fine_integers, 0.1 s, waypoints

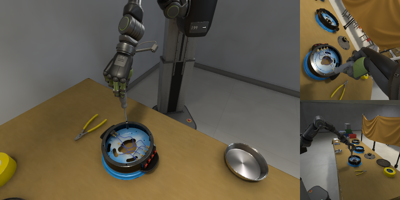R 488 -447 258, -2 -14 -99, 91 -42 4, 18, tips 19 32 113, 25 65 113, 9 66 114, -12 41 61, -26 46 51. Camera 909 -435 579, -73 16 -66, 20 98 2
48808,-44707,25759,25573,16274,-1354,1766,1895,3164,11284,2484,6526,11316,882,6573,11416,-1198,4079,6104,-2599,4594,5056

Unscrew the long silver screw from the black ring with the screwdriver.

48764,-44810,26019,25256,16768,-1306,283,2291,7005,9203,2266,4598,10730,535,4740,10622,-1208,4197,5981,-2588,4598,5047
